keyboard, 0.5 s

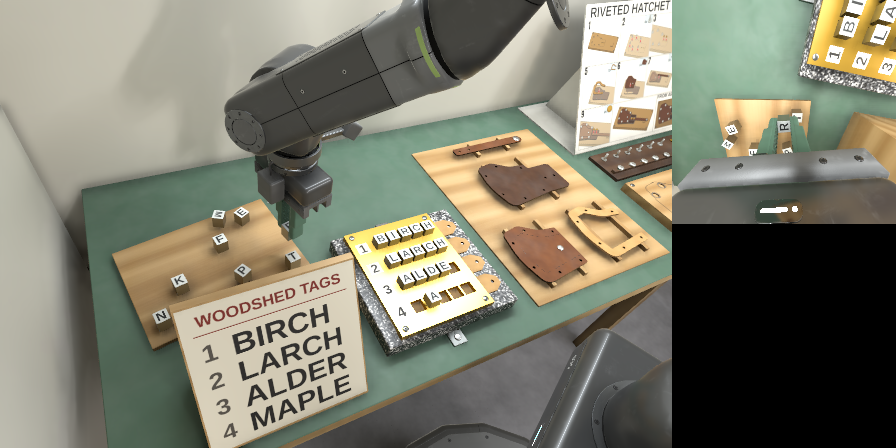R -17 478 431, 0 100 0, 65 0 -76, 17. Base. Camera 554, 8 74 67, 99 -10 0

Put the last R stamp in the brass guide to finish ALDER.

> d128 r14 s14 e8 x17
